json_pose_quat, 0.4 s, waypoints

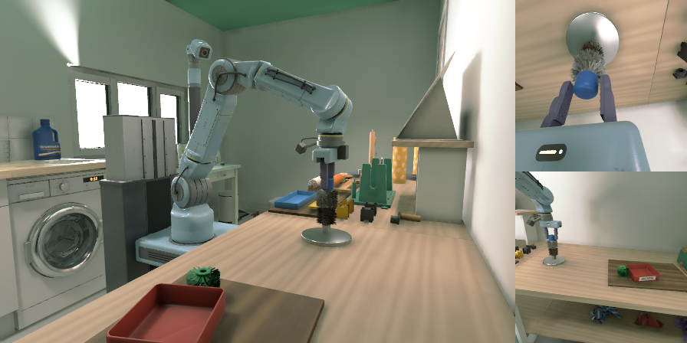R 555 -55 969, 1 0 -100, 6 100 0, 42. Camera 748 -856 1091, -45 89 -12, 89 45 0
{"arm": {"position": [0.555, -0.055, 0.969], "rotation": [0.003, 0.029, 1.000, -0.002], "gripper": 0.042}}

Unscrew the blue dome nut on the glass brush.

{"arm": {"position": [0.569, -0.063, 0.969], "rotation": [0.005, 0.452, 0.892, -0.001]}}
